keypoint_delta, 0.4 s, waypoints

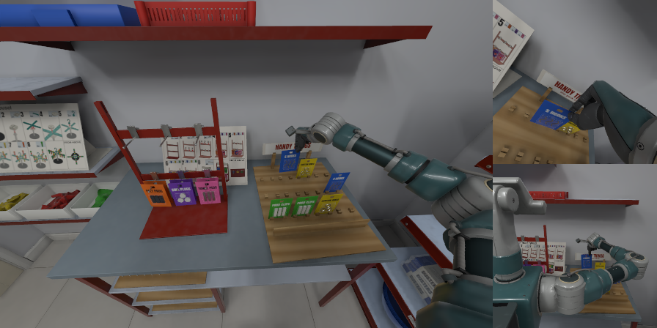R 215 385 585, -3 97 23, -2 -23 97, 0, tips 15 39 124, 17 51 126, 7 44 64, -10 42 58, -22 41 52. Base. Camera 626, 0 63 78, 100 0 0

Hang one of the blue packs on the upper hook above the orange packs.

R500501501t501508497i502492497m500500500r500500500l501499501 B500500500
